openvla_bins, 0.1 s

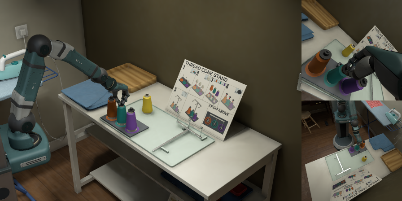R -150 7 2228, 6 84 54, 78 -38 50, 6, tips 14 32 125, 24 57 125, 6 51 123. Base. Camera 1274, -1 -86 -50

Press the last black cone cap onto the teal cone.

127 123 125 128 128 128 0 128 127 128 128 130 128 128 129 128 128 128 128
